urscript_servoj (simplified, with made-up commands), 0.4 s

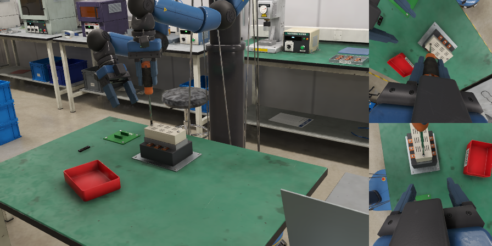R joints 19 5 103 32 -96 -82, 514 -235 163, 32 46 -83, 92 -37 15, 76. L joints -37 43 65 -1 -108 -134, 553 -134 244, 2 1 -100, -17 99 0, 31. Torso joints 830. Base. Camera 1668 281 560, -90 -25 -36, -25 97 -5
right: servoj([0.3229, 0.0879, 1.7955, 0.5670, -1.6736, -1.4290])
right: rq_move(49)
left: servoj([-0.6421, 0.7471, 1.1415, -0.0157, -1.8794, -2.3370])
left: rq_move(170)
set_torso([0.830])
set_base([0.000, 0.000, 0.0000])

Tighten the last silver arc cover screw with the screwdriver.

right: servoj([0.3230, 0.0870, 1.7973, 0.5670, -1.6741, -1.4288])
left: servoj([-0.6428, 0.7513, 1.1559, -0.0168, -1.8984, -2.2778])
left: rq_move(254)
set_base([0.000, 0.000, 0.0001])
